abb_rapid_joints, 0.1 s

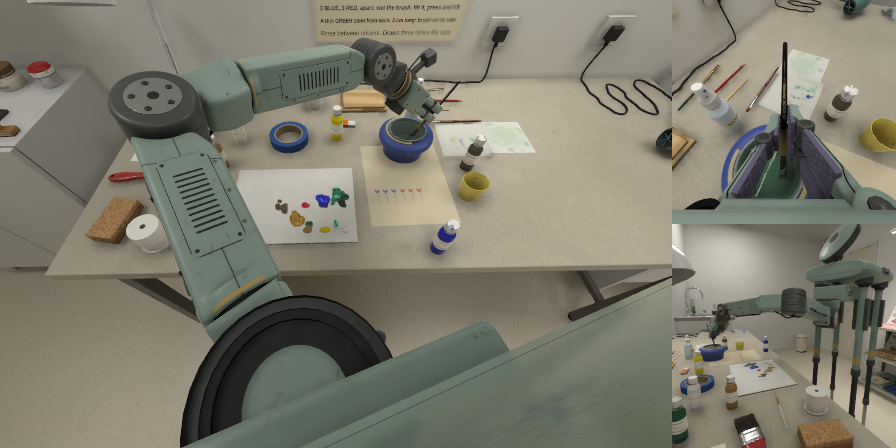R joints -19 103 95 97 67 33 13, 703 -452 129, 8 -77 -63, -99 -10 0, 8. Torso joints 568. Base. Head -20 57. Camera 221 -24 534, 51 -19 -84, -34 -94 0
MoveAbsJ [-18.7,103.3,95.0,97.0,67.4,33.4,12.8], vmax, fine, tool0;
g_MoveTo 7.7;
Set_torso [568.2];
Set_base [0.0,0.0,0.0];
Set_head [-20.1,57.2];

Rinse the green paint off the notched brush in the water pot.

MoveAbsJ [-15.9,102.0,94.7,92.6,66.6,35.0,14.8], vmax, fine, tool0;
g_MoveTo 0.0;
Set_base [0.0,0.1,0.0];
